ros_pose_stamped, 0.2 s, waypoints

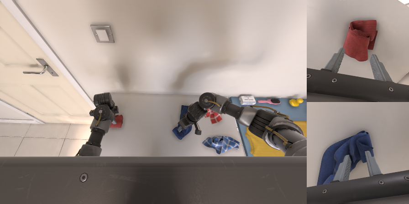R 392 -181 811, -11 20 -97, -47 85 23, 34. L 452 243 847, 0 0 -100, 98 17 0, 60. Base. Head 0 60. Camera 117 0 1618, 50 0 -87, 0 -100 0
right_pose: {position: {x: 0.3923, y: -0.1809, z: 0.8113}, orientation: {x: 0.249, y: -0.962, z: -0.111, w: 0.027}}
right_gripper: {position: 0.0342}
left_pose: {position: {x: 0.4522, y: 0.2429, z: 0.8467}, orientation: {x: 0.643, y: 0.766, z: 0.000, w: 0.002}}
left_gripper: {position: 0.0601}
base: {forward: 0.0000, left: 0.0000, turn_left: 0.000}
head: {pan: 0.000, tilt: 1.046}

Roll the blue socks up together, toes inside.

right_pose: {position: {x: 0.3859, y: -0.1699, z: 0.8173}, orientation: {x: 0.250, y: -0.966, z: -0.063, w: 0.017}}
left_pose: {position: {x: 0.4523, y: 0.2431, z: 0.8466}, orientation: {x: 0.643, y: 0.766, z: 0.000, w: 0.002}}
base: {forward: 0.0000, left: 0.0001, turn_left: 0.000}
